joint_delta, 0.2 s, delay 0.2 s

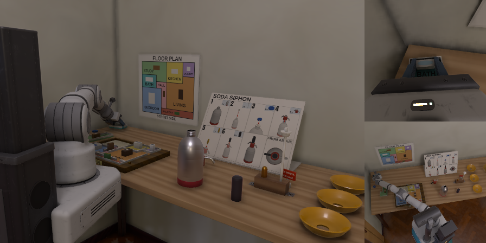R joints -25 81 31 -57 30 -109, 930 303 32, 81 -8 -57, -9 -100 0, 45. Torso joints 428. Base. Camera -632 -532 422, 94 26 -21, 27 -96 2

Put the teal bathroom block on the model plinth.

R500472515520508478490 B500500500
